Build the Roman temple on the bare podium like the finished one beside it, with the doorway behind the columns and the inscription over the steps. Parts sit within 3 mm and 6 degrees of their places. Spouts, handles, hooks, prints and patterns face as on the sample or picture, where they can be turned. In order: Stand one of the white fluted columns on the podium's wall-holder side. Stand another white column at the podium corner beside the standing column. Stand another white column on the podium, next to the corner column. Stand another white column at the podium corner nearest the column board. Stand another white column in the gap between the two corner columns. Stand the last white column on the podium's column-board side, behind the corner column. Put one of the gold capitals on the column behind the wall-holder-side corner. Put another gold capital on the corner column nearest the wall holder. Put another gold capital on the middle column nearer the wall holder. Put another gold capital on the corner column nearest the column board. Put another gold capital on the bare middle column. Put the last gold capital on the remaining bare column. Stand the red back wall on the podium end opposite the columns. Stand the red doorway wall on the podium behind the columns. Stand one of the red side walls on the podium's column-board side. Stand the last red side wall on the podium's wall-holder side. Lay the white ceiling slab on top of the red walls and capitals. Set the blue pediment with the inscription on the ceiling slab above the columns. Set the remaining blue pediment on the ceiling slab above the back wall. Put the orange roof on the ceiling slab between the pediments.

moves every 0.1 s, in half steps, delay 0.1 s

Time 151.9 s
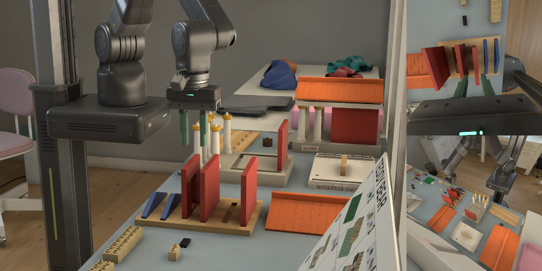C517 R495601555500600501403500524029e477472613

R497516499498500501500
R499506503
hold
R499498503
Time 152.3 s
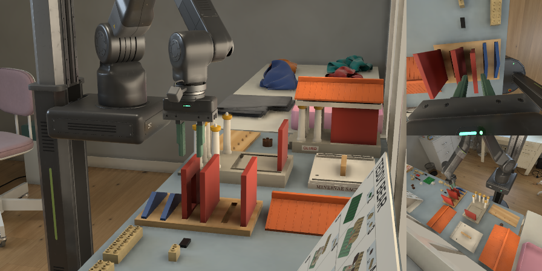C517 R494605554500600500403500524029e478474610

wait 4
R500498504
hold
hold
hold
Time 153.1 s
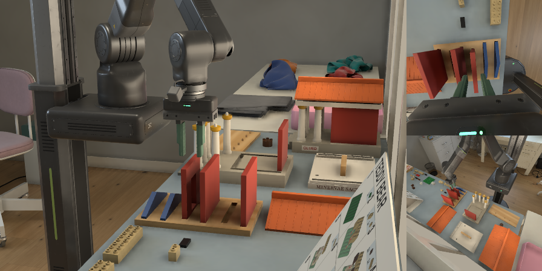C517 R494605554500600500403500524029e478474610

R498508501
R498520501
R499534503
R497540503
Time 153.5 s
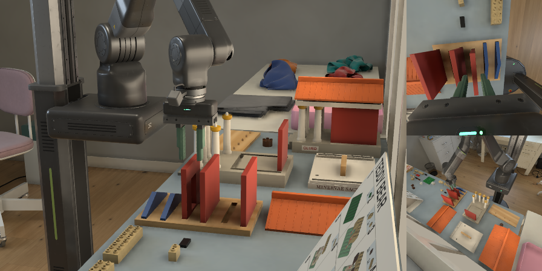C517 R494608554500600500403500524029e479476609

R499534503
R499522503
R499510503
hold
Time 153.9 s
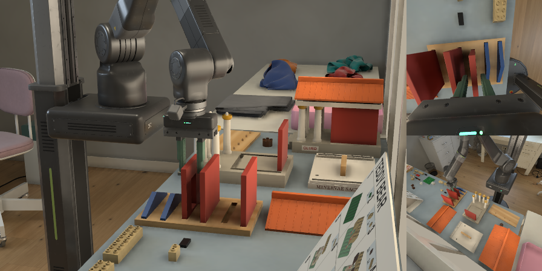C517 R494615554500600500403500524029e481480605

hold
R499498503500500500471
hold
hold
hold
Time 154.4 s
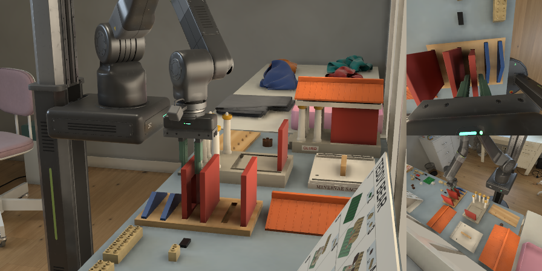C517 R494615554500600500403500524011e481480605

hold
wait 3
R498486501
R499470503
R501448506
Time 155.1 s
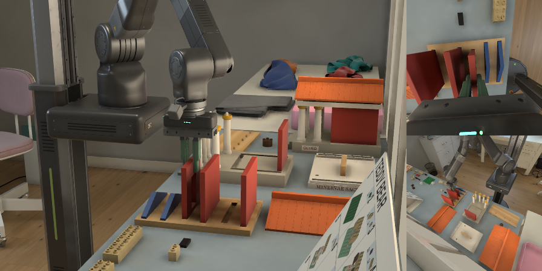C517 R494614554500600500403500524011e481480605

R504430515
R513422536
R520424557
R527426569500502500500
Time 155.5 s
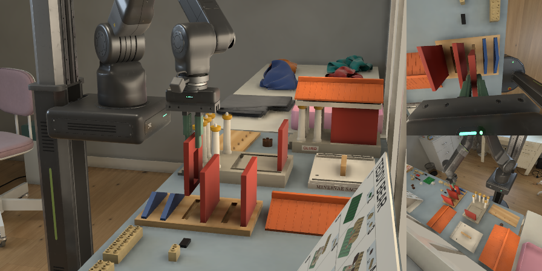C517 R496599559500600500403500524011e477471614

R531428576
R529432579
R530438581
R533448586
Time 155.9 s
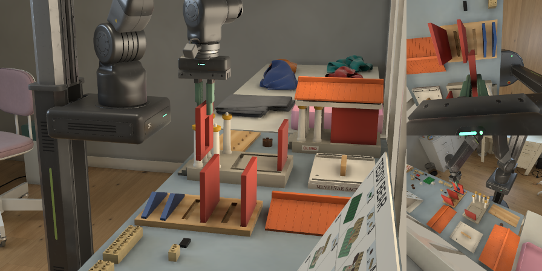C517 R502585575500600500403500525011e474461631

R538460593
R539472596
R539482596
R537500597500502500500
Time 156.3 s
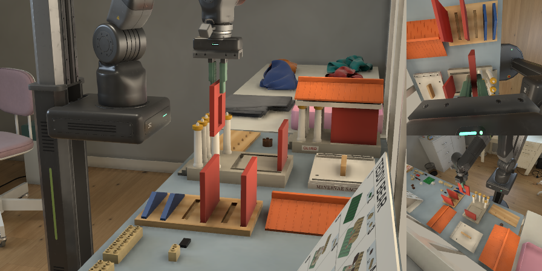C517 R511577594500600500403500525011e470454646

R537518595
R536540589
R532558580
R528574571
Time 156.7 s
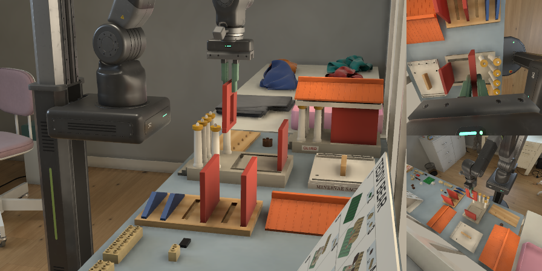C517 R518583614499600499403499526011e472453654

R523580560
R518578542
R508572525
R503554512
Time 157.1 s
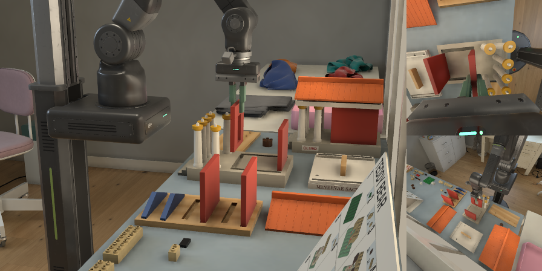C517 R523599625499600500403499526011e486459655

R500534504
R498514501
hold
hold
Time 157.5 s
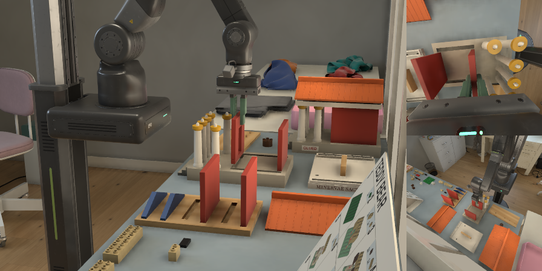C517 R524606626499600500403500526011e494464653

hold
hold
hold
R497500499
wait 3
R498500501
R499506503
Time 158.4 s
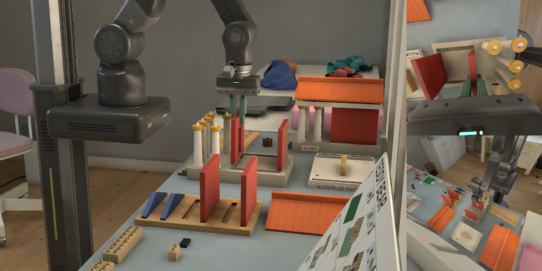C517 R523606626499600500403500526011e494464653

R501510502501500497500
R501510502
R498508501
R496510502
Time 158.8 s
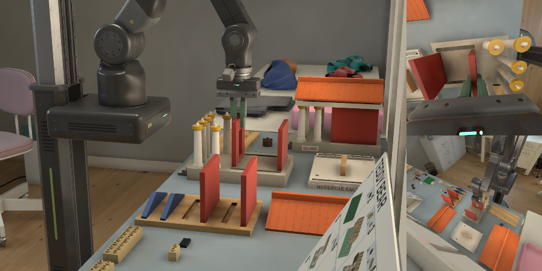C517 R524608626501600500403500526011e496465652

R498510501
R498510501
R498510501
R498506501
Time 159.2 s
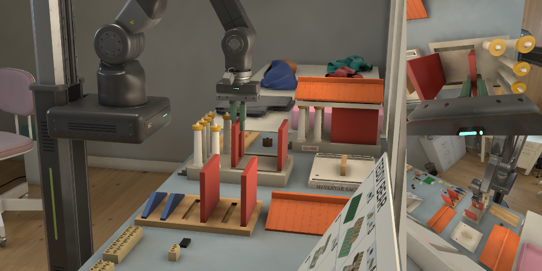C517 R524610626500600500403500526011e498466651

hold
hold
R498498501
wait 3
R498500501500500500512
hold
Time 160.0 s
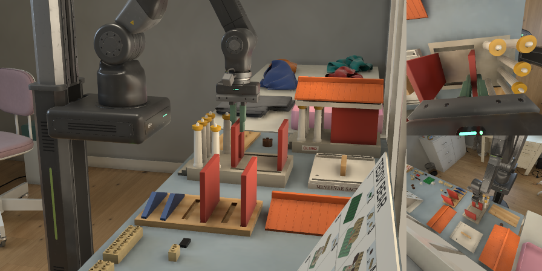C517 R523611626501600500403500526011e498467651

hold
hold
hold
hold
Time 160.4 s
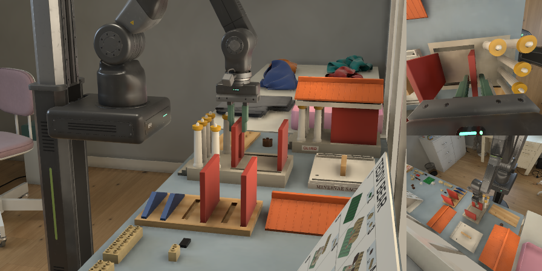C517 R523611626500600500403500526023e498467651

hold
hold
hold
hold
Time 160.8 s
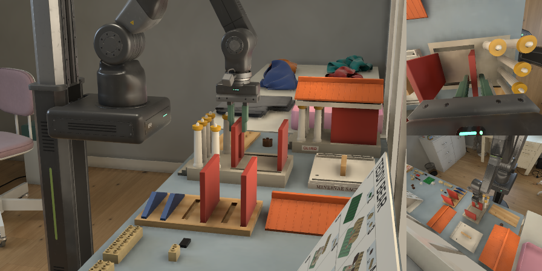C517 R523611626500600500403500526023e498467651

R500488500
R500474500
R497454499
R495440493
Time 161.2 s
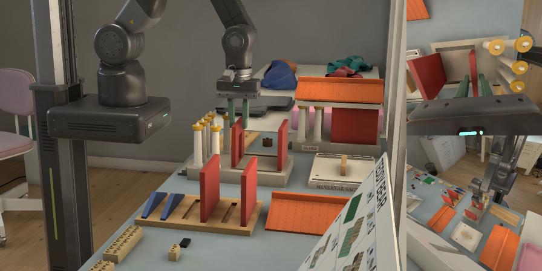C517 R524607626500600500403500526023e496465652

R492440477
R488454457
R482474432
R476492413498500501503
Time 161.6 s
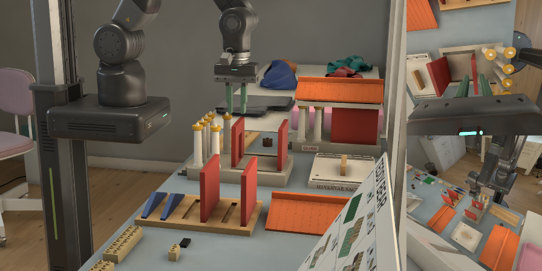C517 R522596619501600500403501526023e486459652

R475500402498498501500
R474502400
R472502399
R472500399
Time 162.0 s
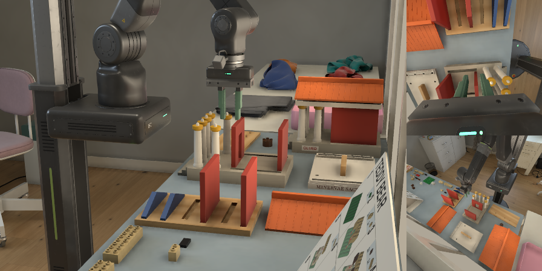C517 R517596598500600500403500525026e484461642

R472500399
R474500400
R474502400
R473502401498500501503
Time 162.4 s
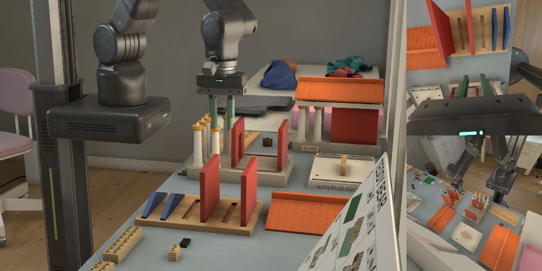C517 R511597576500600500403500525026e483465629

R474502404
R476506413498498501500
R482522434
R487536455
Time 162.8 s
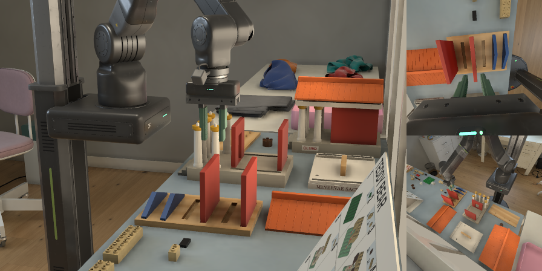C517 R506598556500600500403500524029e481471617

R493536479
R495528493
R498514501
hold
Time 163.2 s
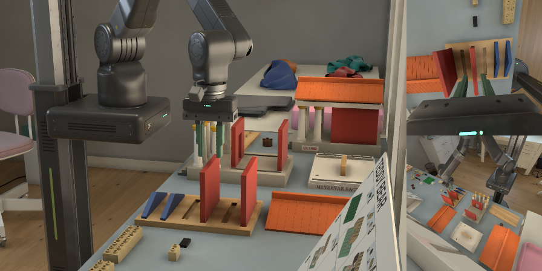C517 R505605551500600500403500524029e483477610

hold
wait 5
R499508503502502499500
R499520503
R499532503
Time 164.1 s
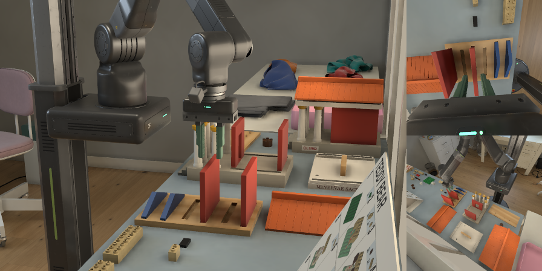C517 R505606551500600500403500525029e484478609

R499538503
R499532503
R497522503
R499510503
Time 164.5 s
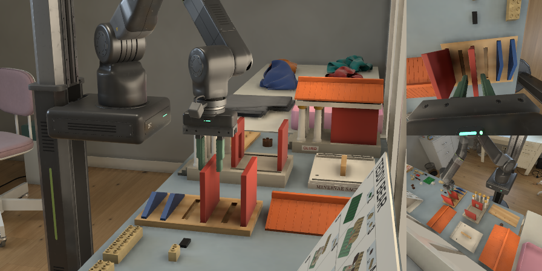C517 R505614552500600501403500525029e486482606

hold
hold
R499498503500500500471
hold
hold
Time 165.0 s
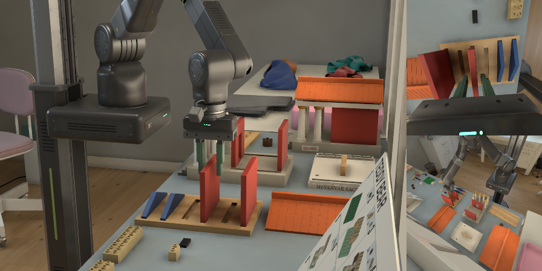C517 R505615552500600500403500525029e486483605

hold
hold
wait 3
R498484501
R499466503
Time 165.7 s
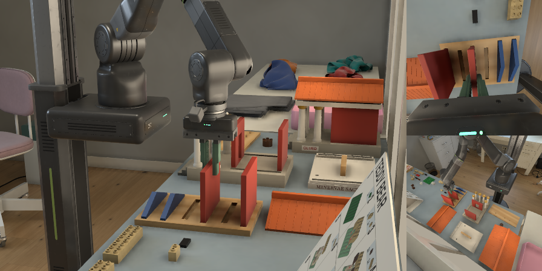C517 R505615552500600501403500525011e486483605

R503442512500496500500
R509424527500490500500
R520422552500476500500
R530428574500462500500
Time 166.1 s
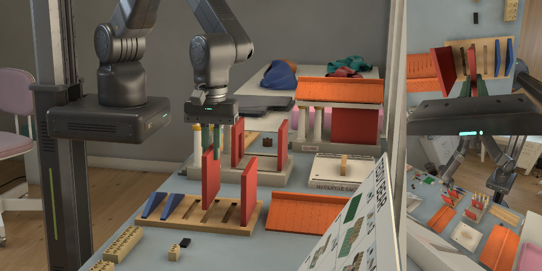C517 R506605554500600501402500522011e483476611

R535436587500456500500
R537440591500454500500
R538444593500454500500
R541448596500454500500
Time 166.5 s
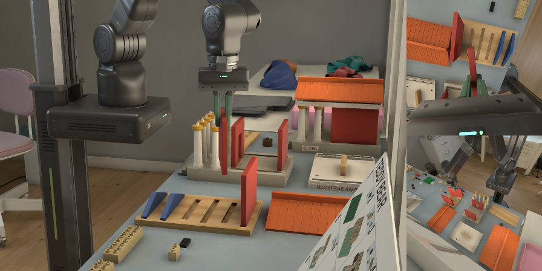C517 R513591571500600500400500491011e481465627

R542452597502452499500
R540456598502452499500
R541460600499450498500
R542462602499448498500
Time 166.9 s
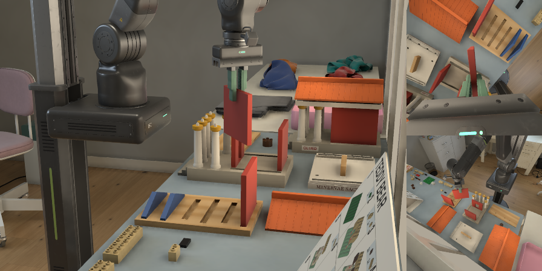C517 R522581591500600500410500457011e479458643

R542468602502448499500
R543472601502446499500
R544476603500446500500
R544480603500448500500
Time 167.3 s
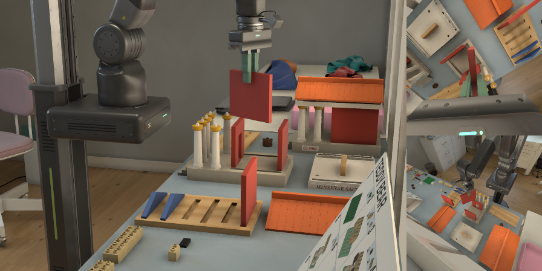C517 R531574613500600500433500426011e475454655

R540490594502450499500
R534498579502454499500
R524508555502466499500
R515518535500478500500
